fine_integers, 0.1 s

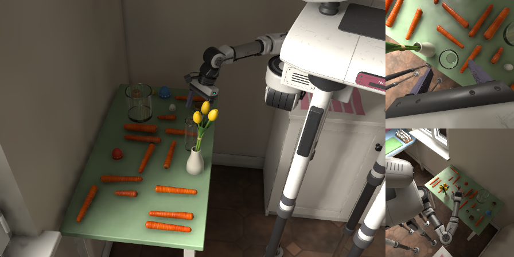R 558 -11 191, 13 32 -94, 92 -40 -1, 85. Base. Camera 60 1077 1161, 32 -68 -67, -89 -45 3
55824,-1147,19086,-24346,-16004,-4284,8477,0,0,0

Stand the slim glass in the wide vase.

55889,-902,18547,-24357,-16004,-4272,7977,0,0,0
